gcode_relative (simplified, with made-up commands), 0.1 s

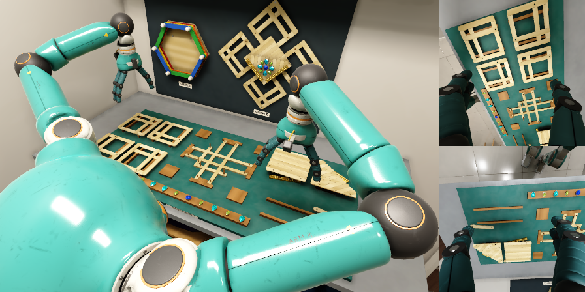R 477 -148 1053, 1 2 -100, -40 92 1, 126, tips 0 -75 146, 12 74 147, -12 74 147. L 373 486 1057, 1 0 -100, 100 10 1, 126, tips 0 75 145, 12 -74 147, -12 -74 147. Base. Camera -1 -417 1507, 53 59 -60, 76 -66 2

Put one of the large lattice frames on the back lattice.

T2 G91 G1 X-10.2 Y21.4 Z-2.3 A-0.1 B0.0 C4.0 S126.1
